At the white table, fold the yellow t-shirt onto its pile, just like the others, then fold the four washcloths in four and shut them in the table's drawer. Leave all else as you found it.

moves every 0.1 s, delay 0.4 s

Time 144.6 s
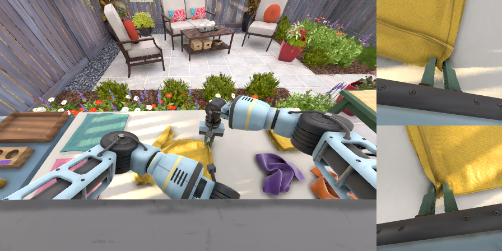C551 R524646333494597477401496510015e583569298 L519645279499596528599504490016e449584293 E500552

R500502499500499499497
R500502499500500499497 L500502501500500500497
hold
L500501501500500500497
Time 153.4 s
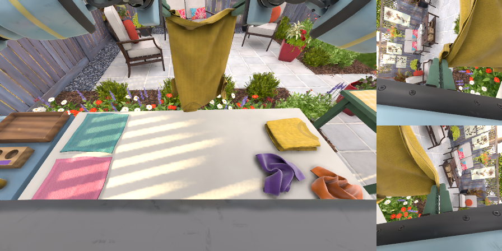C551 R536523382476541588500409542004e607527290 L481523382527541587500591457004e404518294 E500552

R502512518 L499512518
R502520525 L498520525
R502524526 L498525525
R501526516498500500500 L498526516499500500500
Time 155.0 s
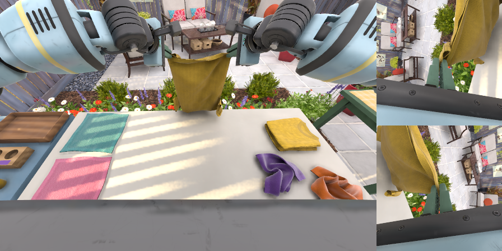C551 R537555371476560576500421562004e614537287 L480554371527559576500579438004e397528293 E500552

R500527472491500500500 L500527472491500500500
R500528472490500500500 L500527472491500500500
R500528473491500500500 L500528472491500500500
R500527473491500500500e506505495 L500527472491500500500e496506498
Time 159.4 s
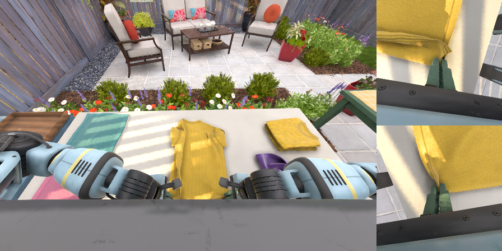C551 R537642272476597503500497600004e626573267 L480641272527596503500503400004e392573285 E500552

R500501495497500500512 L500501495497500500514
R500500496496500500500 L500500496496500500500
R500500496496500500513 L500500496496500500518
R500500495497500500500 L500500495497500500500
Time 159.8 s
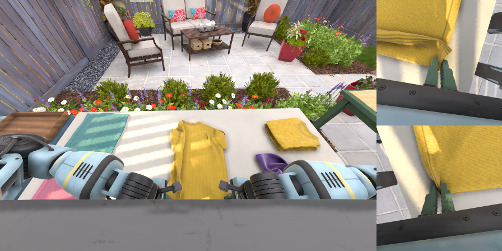C551 R537644268476597499500501600012e625574267 L480643268527596499500499400012e392575284 E500552

R500500493497500500509e500497502 L500500494497500500509
R500500492496500500500 L500500493496500500500
R500499494496500500505 L500500494496500500505
R500499496495500500500 L499499495495500500500
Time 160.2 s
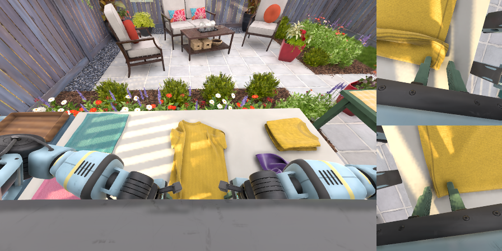C551 R537644266476597494500506600032e625574267 L480643266527596494501494400031e392575284 E500552

R500496499494500500500 L499496498494500500500e500492504
R500488502493500500500 L500488503493500500500
R500481506492500500500 L500481507492501500500
R500478510 L500478511
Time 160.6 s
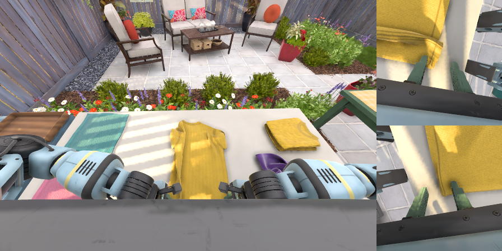C551 R537644264476596488500513599046e625573268 L480643263528595488501487401046e391575284 E500552

R500478515 L500478515499500500500
R500478520502499500500 L500478520502500500500
R500479524503499500500 L500479524503500500500
R500482523503500500500 L500483523503500500500
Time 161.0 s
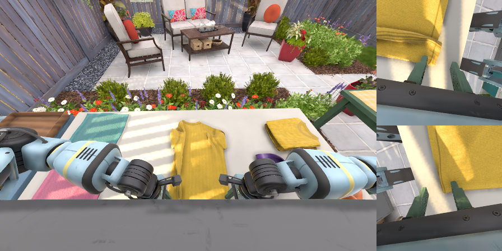C551 R537636266476595479500522598046e625568270 L480636266528594479500478402046e391568286 E500552

R501486519502501500500 L499487519503499501500
R504491514501504499500 L495491514501497501500
R509494511501507499500e505491496 L490494511500493501500
R514493514500511498500 L484494513500489502500e486489492
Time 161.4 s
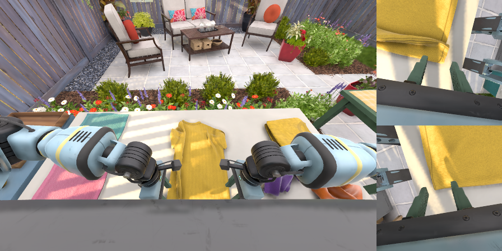C551 R537627275476595482500519598046e625563272 L480627275528594482500481402046e390562288 E500552

R517491517500514498500 L479492517500486503500
R519491519500516498500 L477491519499485504500
R519491518499516497500 L477491519499484504500
R519490518499515497500 L477491519500484503500
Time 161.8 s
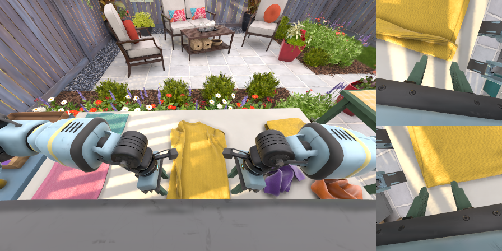C551 R541624281476596485510518598046e628559271 L476623281527595486510482402046e386558286 E500552

R519490519500516497500 L476491519500484503500
R519491519500516497500 L476491519499484504500
R520491519500516497500 L477491519499485504500
R520491519500516497500 L477491519499485503500
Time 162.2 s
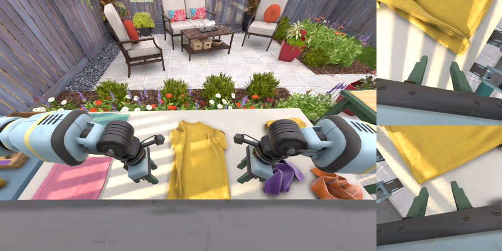C551 R549619290476597490533518593046e632555266 L466619289525596491534483408046e378553280 E500552

R519490519500515498500 L476491520500484503500
R519490519500515498500 L476491519500484504500
R519491518499515497500 L478491517499485504500e493490492
R516493515499513498500 L482493515499488503500
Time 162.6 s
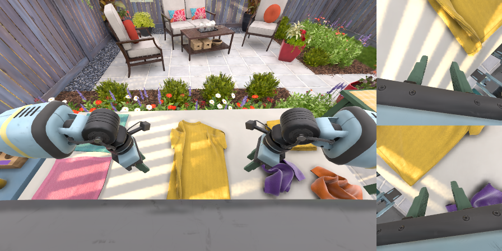C551 R557615298479598496556516581046e635552262 L455615298522597495556483419046e372550274 E500552

R511494511500509499500 L487495511500492502500
R506497505500504499500 L493498505500496501500
hold
L500500500
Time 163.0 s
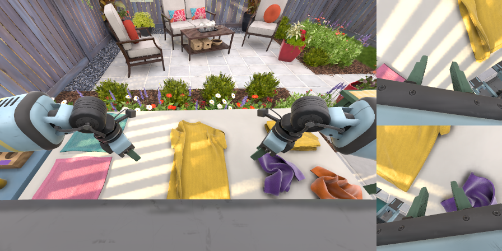C551 R565612306481598499573514567046e636550260 L446611305518598499573486433046e369547270 E500551

hold
L501500502500499500500
L506501509501497501500
L512502518501494501500
L520504528501489502500
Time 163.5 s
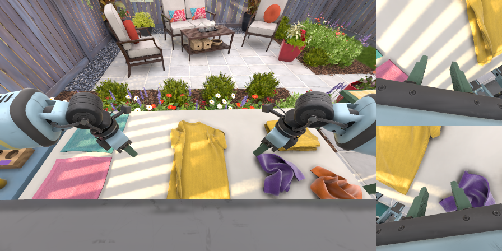C551 R567611307482598500575514565046e636550259 L444611307517598500575486436046e368546270 E500552

L526507536502486503500
L528510538502486503500e534504533
L527512535502485502500e534503529
L526514533502485502500
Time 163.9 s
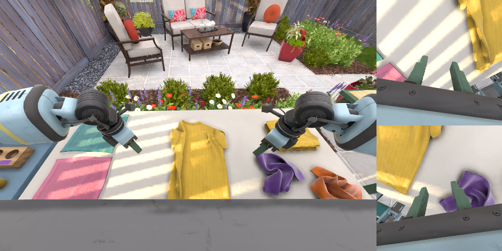C551 R567611307482598500575514565046e636550259 L449612314515599502582489443046e374547277 E500552

L525516531502486502500
L525519529503486503500
L525521527504486503500
L524526525504487502500
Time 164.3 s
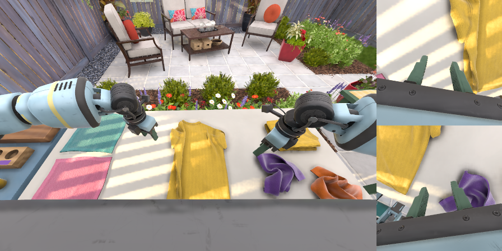C551 R567611307482598500575514565046e636550259 L461617330510599507593493463046e389549290 E500552

L522530523504488502500
L518527517504491502500
L513521512503493502500
L506511506
